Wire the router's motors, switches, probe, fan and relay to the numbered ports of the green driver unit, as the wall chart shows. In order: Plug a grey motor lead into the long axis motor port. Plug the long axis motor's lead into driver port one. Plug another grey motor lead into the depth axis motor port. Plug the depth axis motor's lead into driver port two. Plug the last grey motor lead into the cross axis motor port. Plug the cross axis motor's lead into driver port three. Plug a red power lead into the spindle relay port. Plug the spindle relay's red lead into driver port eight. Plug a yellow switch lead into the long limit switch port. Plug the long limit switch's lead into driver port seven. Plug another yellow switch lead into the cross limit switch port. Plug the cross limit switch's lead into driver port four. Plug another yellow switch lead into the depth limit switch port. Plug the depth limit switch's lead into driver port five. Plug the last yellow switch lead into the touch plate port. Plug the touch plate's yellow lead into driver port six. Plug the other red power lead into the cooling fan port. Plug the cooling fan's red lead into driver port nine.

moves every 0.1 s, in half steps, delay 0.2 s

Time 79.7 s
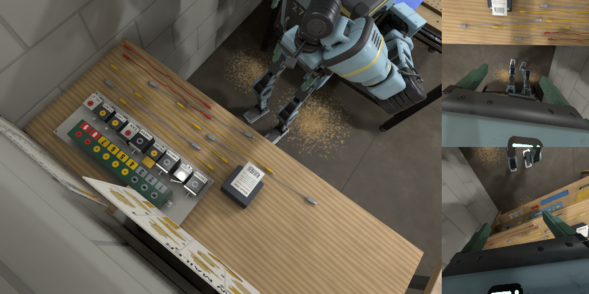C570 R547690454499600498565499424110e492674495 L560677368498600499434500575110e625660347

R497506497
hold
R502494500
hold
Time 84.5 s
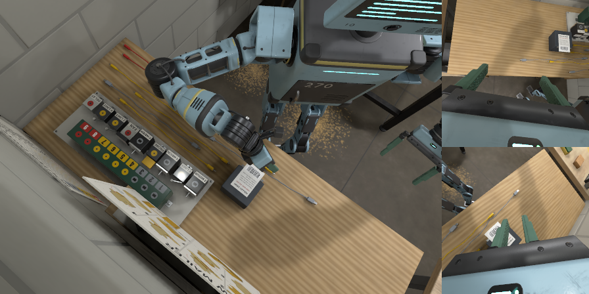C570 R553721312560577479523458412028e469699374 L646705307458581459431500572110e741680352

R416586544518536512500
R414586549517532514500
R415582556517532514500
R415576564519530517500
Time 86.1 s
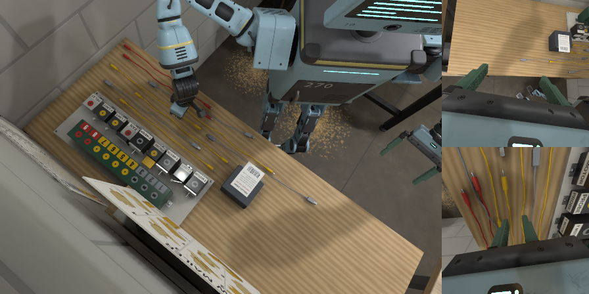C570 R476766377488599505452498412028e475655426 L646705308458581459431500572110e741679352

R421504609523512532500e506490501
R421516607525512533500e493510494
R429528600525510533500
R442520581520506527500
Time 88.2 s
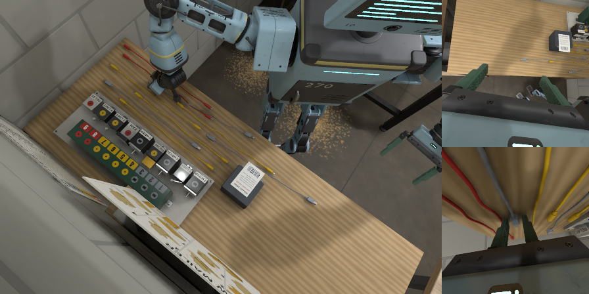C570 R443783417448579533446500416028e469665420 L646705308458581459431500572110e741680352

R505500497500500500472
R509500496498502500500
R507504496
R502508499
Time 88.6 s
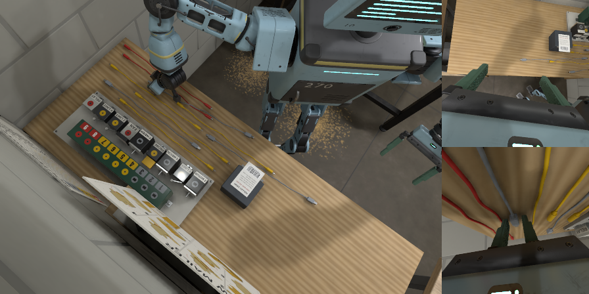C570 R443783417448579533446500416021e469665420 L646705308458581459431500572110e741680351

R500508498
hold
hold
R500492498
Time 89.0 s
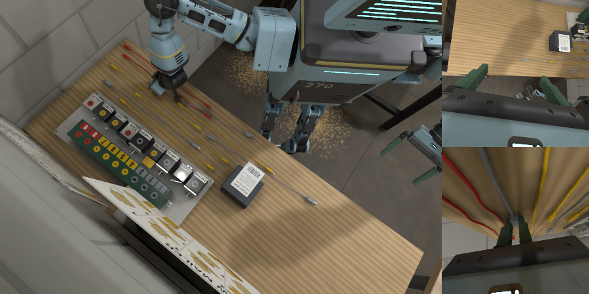C570 R444783417448579533445499416014e469666420 L647705308458581459431500572110e741680352

R501472496499500496500
R504438491495500488500
R509414480487502478500
R515416456482502473500e555406519
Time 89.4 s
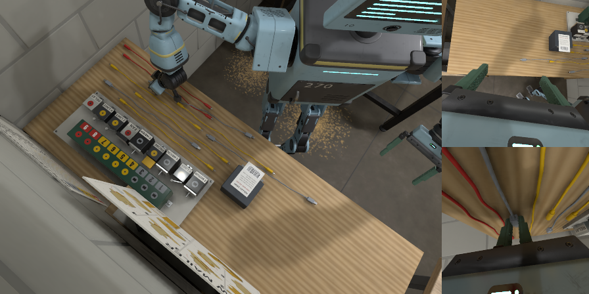C570 R444780416449580533445500416014e470663421 L646705308458581459431500572110e741680351

R518434434478502470500e545426501
R517452428478502470500e532448487
R515464428478502470500e521470499
R518470424477502468500e512500528
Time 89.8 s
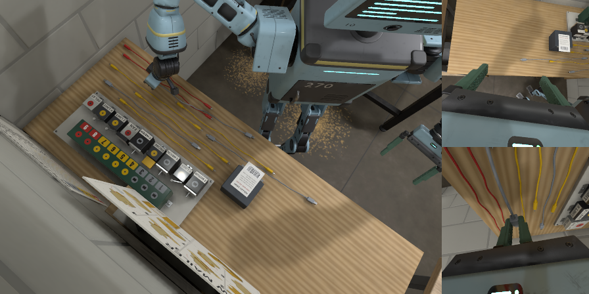C570 R447763408466591523444500417014e481644425 L646705308458581459431500572110e741680352

R520470418473502465500e501524548
R524472409470502460500e489544547
R528474400469502456500e479560538
R529478394470502454500
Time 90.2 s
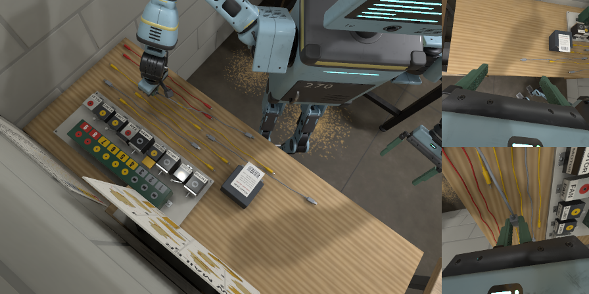C570 R451757393486598510443500418014e484642429 L646705307458581459431500572110e741680351

R528480392468502455500
R528484392467502457500
R530490392469504458500
R529494388469504458500
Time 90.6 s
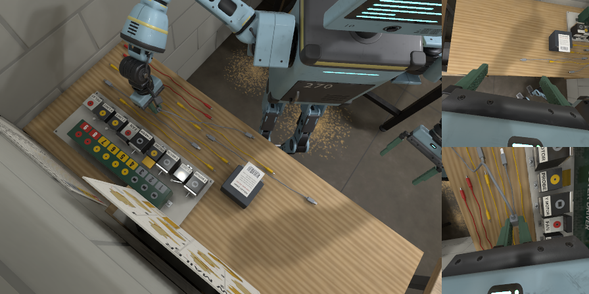C570 R457751371519597487442500419014e478656434 L646705308458581459431500572110e741680351

R527498385469502460500
R525506387471502464500
R523516394475502467500
R515534428483502477500
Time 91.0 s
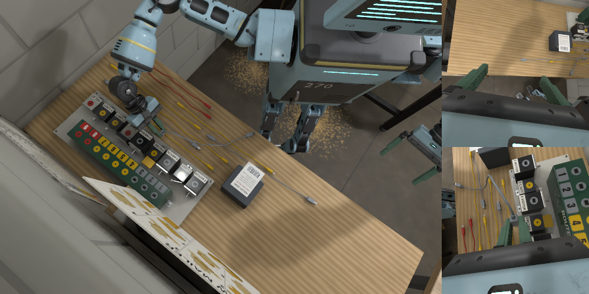C570 R464748344551578463441500420014e469673426 L646705308458581459431500572110e741680351

R509548463490502489500
R503540486497502497500
R500526498
R500514502
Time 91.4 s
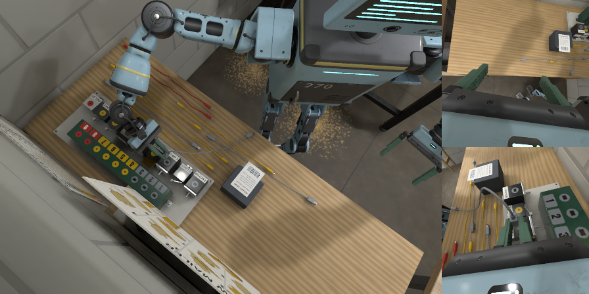C570 R468755327563562453440500420014e465684413 L646705307458581459431500572110e741680351

hold
R500500502500500500500
hold
hold
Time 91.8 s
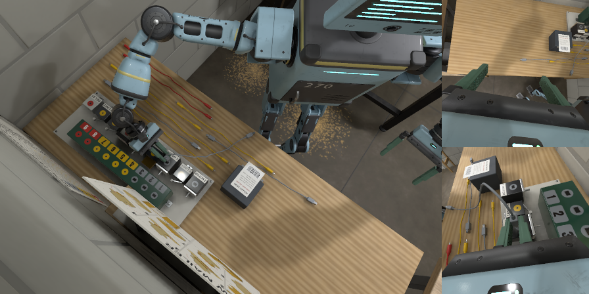C570 R468759327563561452439500420014e464685412 L646705308458581459431500572110e741680351

hold
R497506495
R494510490
R496512493
R499512498
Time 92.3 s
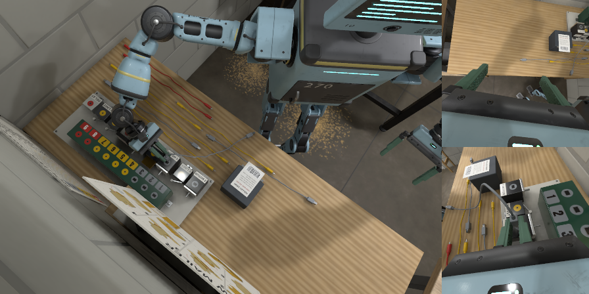C570 R468759326563561452439500420014e464685411 L646705308458581459431500572110e741680351

R500512500
R500512502
R500508500
hold
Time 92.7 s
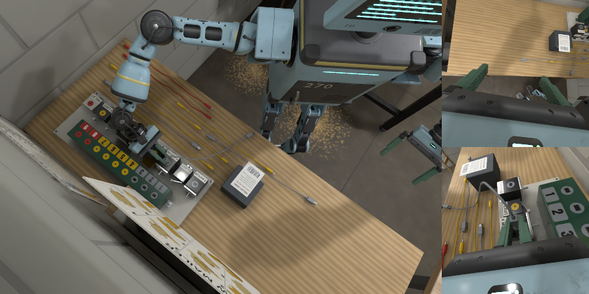C570 R467762326563561452439500420014e464687409 L646705308458581459431500572110e741680351

R498504501
R498504501500500500500
hold
hold
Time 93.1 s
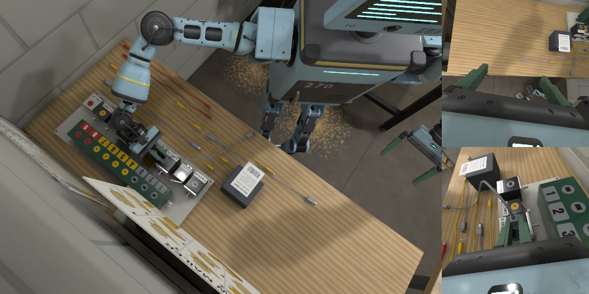C570 R467762325563561452439500420014e464687409 L646705308458581459431500572110e741680351

R500512502
R500520502
R500526502
R500530502
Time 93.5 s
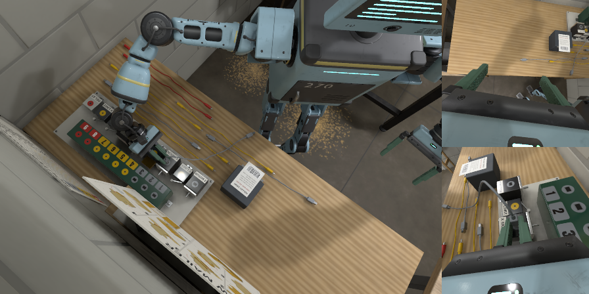C570 R467763325563560451439500420014e464687409 L646705308458581459431500572110e741680351

R500526502
hold
hold
hold
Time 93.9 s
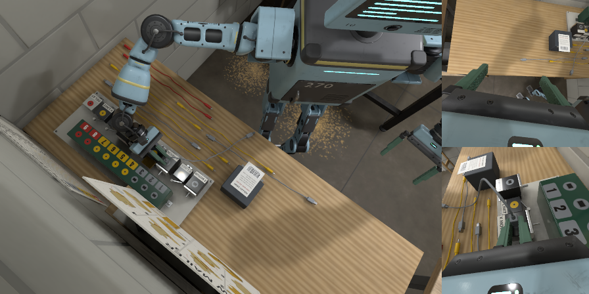C570 R467765325564559451439499421014e464688407 L647705308458581459431500572110e741680351

R500524502
hold
R500526502
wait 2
R500512502
R500502500505500503514
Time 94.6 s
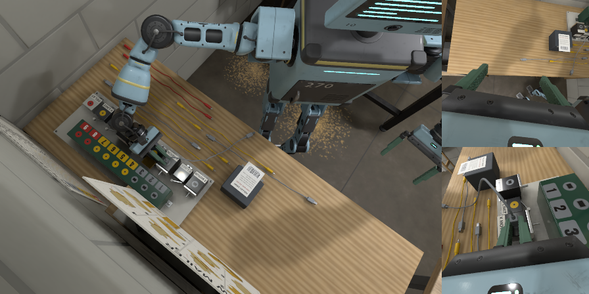C570 R467765326564559451439499421014e464688407 L647705308458581459431500572110e741680351

R500500500
R500498500
hold
R500498502
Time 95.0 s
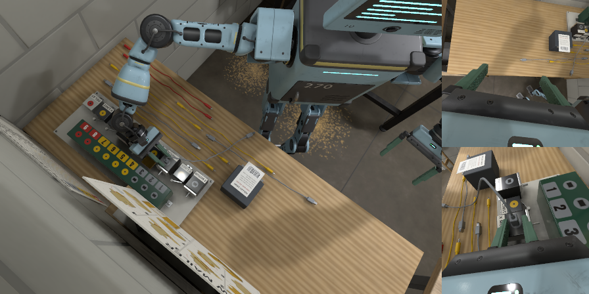C570 R467765325563560452439500421028e464688408 L646705307458581459431500572110e741680351

R492492506
R482482514
R465460525
R455438534
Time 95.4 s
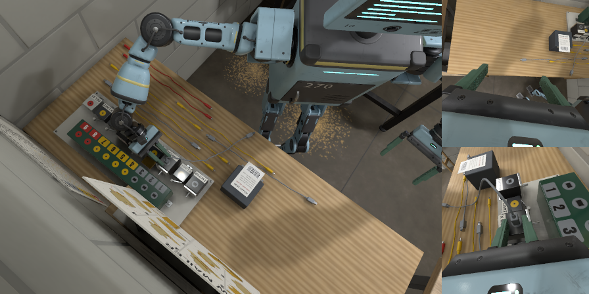C570 R466763327563561452439500421028e464687408 L646705308458581459431500572110e741680351

R455412534
R464392529e510476545
R493382519
R527382508
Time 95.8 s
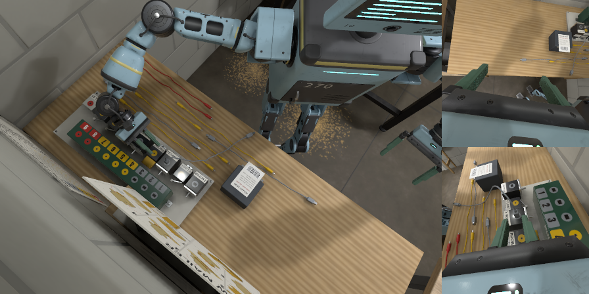C570 R457747333563561452439500421028e465682415 L646705308458581459431500572110e741680351

R549386501
R556390499
R546410499
R533436500
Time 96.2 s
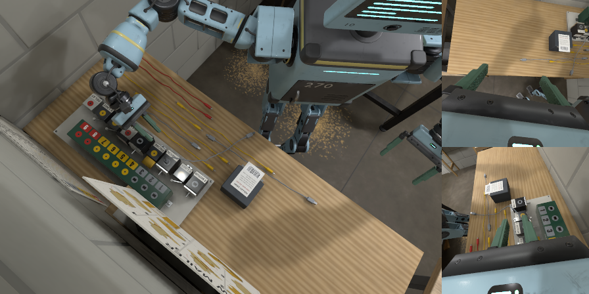C570 R463721335563561452439500421028e468675426 L646705308458581459431500572110e741679352

R516468500
R504490499
R500500498
hold
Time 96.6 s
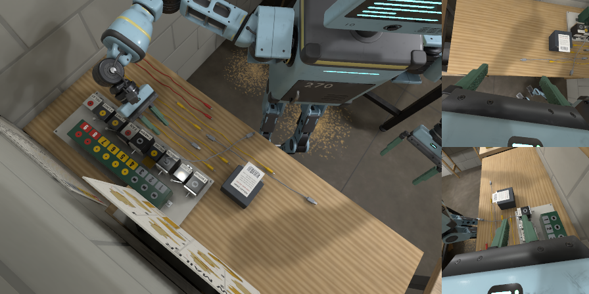C570 R469709336563561452439500420028e471671430 L646705308458581459431500572110e741679352

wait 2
B499498500
B495493500
B490487500
B485480499
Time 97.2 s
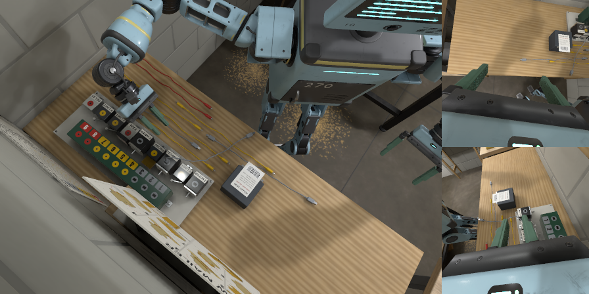C570 R469709335563561452439500420028e470671430 L646705308458581459431500572110e740679352

B481474499
B478470499
B476468499
B476467499
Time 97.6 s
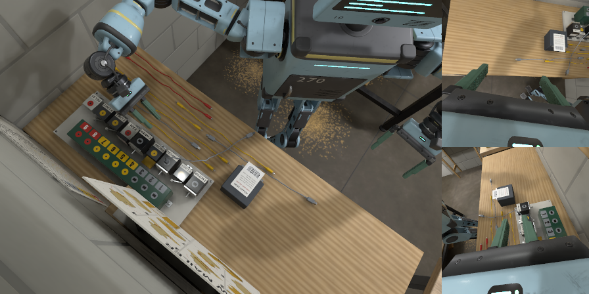C570 R461709342563561452439500421028e463671437 L638705314458581459431500572110e732679358

B477468499
B479471499
B482476500
B486481500
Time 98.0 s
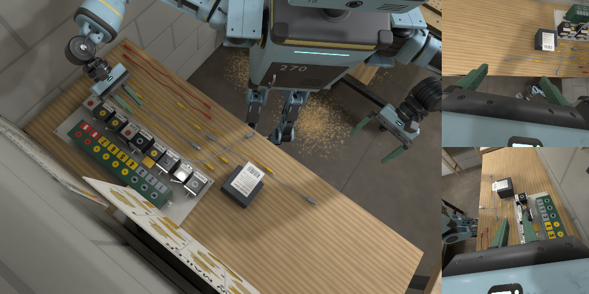C570 R447709353563561452439500421028e448671448 L623705325458581459431500572110e718679368

B490487500
hold
hold
hold
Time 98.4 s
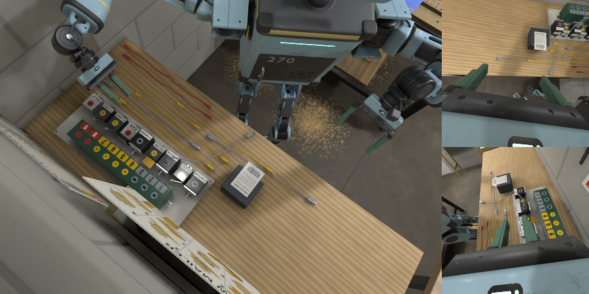C570 R438710360563561452439500421028e440671455 L614705332458581459431500572110e709679375

hold
hold
hold
hold
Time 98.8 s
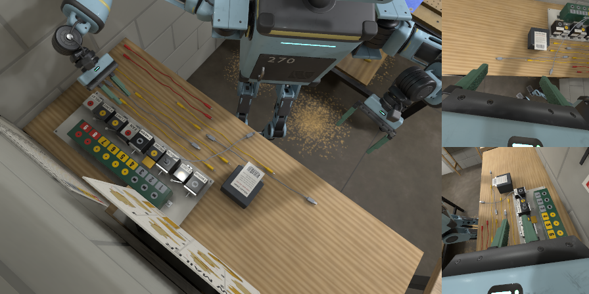C570 R438709360563561452439500421028e440671455 L615705331457581459431500572110e709679375

hold
R515506489512506493500
R530512478525512483500
R547518468536516478500
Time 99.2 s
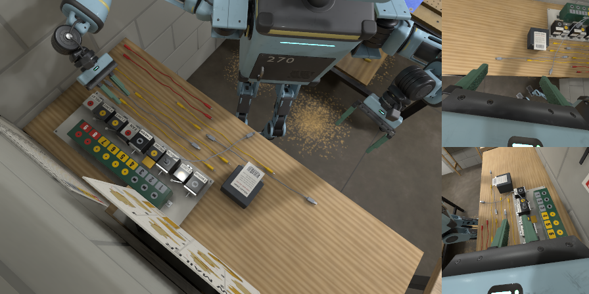C570 R438709360563561452439500421028e440671455 L615705331458581459431500572110e709679375

R558520463543518475500
R569520461547520474500
R575518462549522477500
R580516466550522479500
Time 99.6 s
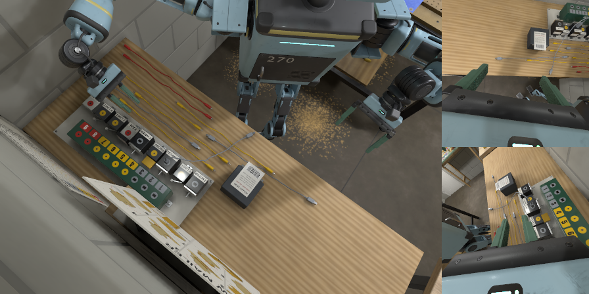C570 R447713354568562460433529432028e438670448 L614705331458581459431500572110e709679375

R585516471552520482500
R589516474551520483500
R590518476552520488500
R591520481549518491500
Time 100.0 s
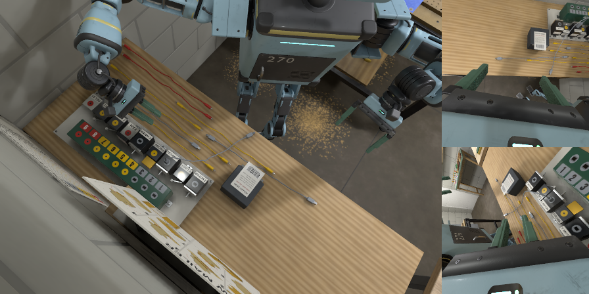C570 R463717347572563472432559456028e435672437 L615705331458581459431500572110e709679375

R590522485547518495500
R589524490546520497500
R590526495546520499500
R593532500547520501500
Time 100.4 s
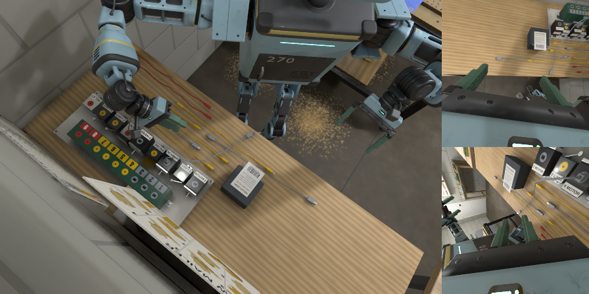C570 R485722342575565488434575497028e433682425 L615705331458581459431500572110e709679375

R596538504548520505500e513574435
R598548511548520507500
R599554517549522510500
R597564525548526514500
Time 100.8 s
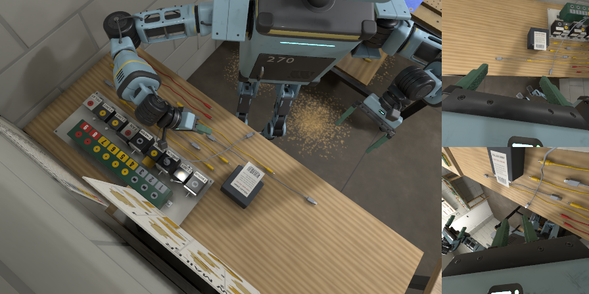C570 R506729342573568501435569533028e434700412 L614705331458581459431500572110e709679375

R593570531545526517500
R588576537545526519500
R580580542542526520500
R573586546540528522500
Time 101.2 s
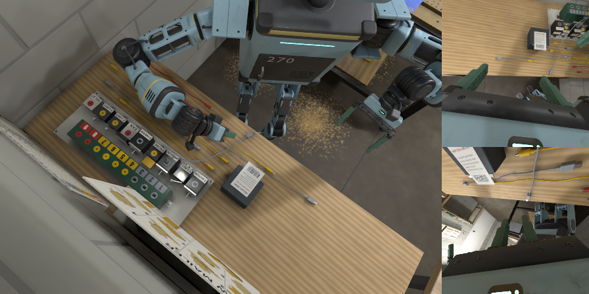C570 R527743347567573514439545565028e441713398 L615705331458581459431500572110e709679375

R563586548536528523500
R547570544528522519500
R529550532519516515500
R514526518510508509500
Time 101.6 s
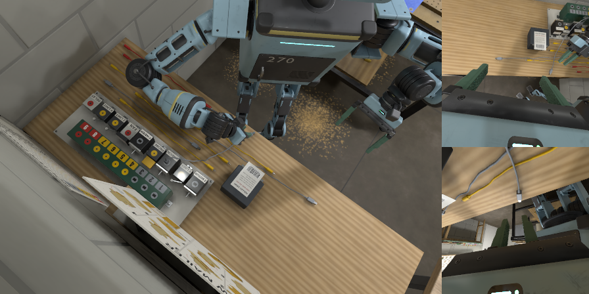C570 R544761357559577524450512586028e450724390 L615705331458581459431500572110e709680375

R503508505503502503500
hold
hold
hold
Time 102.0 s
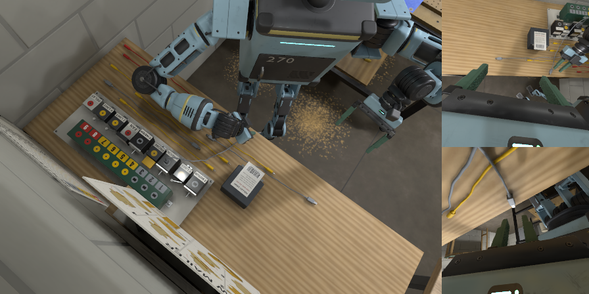C570 R548768361555579527456500590028e453728388 L615705331458581459431500572110e709679375

R502536499500504500500
R507570498
R506568499500502500500
R502546499
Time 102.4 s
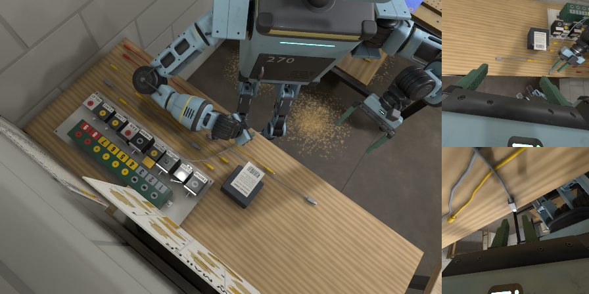C570 R548774361556579527457500590028e453729389 L615705331458581459431500572110e709679375

R500530500
R500518500
R500508500
R500508500500502500472
